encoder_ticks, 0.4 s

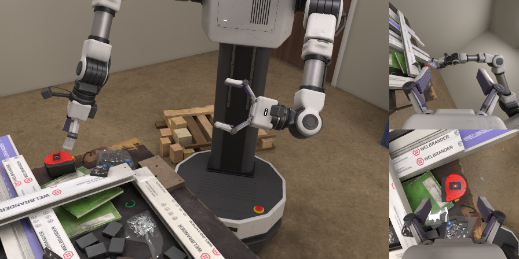R joints 113 16 78 122 26 -80, 672 -453 101, 24 -34 -91, -90 -44 -7, 96. L joints 101 -6 60 107 -92 -86, 697 -22 295, 9 -98 20, -61 10 78, 96. Torso joints 665. Camera 1584 47 762, -84 -12 -53, -17 98 5
3337,2231,2936,3437,2339,1140,96,3199,1981,2725,3261,1002,1066,96,665

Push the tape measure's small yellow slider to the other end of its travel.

3384,2224,2978,3440,2356,1144,96,3199,1981,2725,3262,1003,1066,96,665
